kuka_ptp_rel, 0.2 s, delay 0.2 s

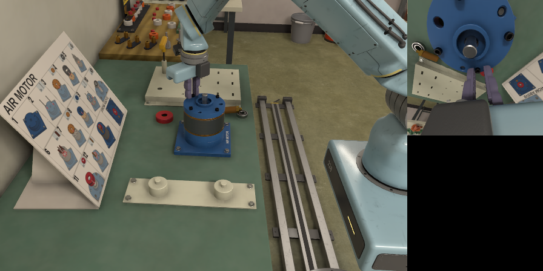R joints -3 46 -44 102 27 57 148, 524 -228 111, 0 0 -100, 70 72 0, 15. Torso joints 585. Base. Camera 463 624 574, 3 -81 -58, -100 -5 2

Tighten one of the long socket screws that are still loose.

PTP_REL {A1 3.25, A2 -1.69, A3 4.86, A4 -0.59, A5 -4.20, A6 -1.91, A7 -13.68}
